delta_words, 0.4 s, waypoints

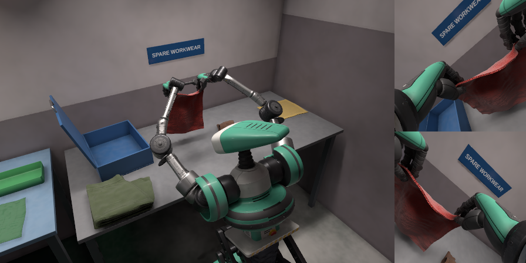R -11 635 1427, -23 93 30, -56 -38 74, 0, tips 17 41 124, 23 54 127, 5 52 124, -13 47 122, -27 48 109. L -164 636 1353, -13 93 36, 30 38 -87, 0, tips 15 -36 125, 22 -51 126, 3 -51 126, -12 -47 122, -28 -49 109. Base. Camera 1003, -2 55 84, 100 4 0

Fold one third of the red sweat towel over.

R left 13 down 21 away 28t503531484i497479491m500494497r500501500l500500500 L left 14 down 21 away 27t504465483i496520490m502510494r500500500l500500500 B500500500
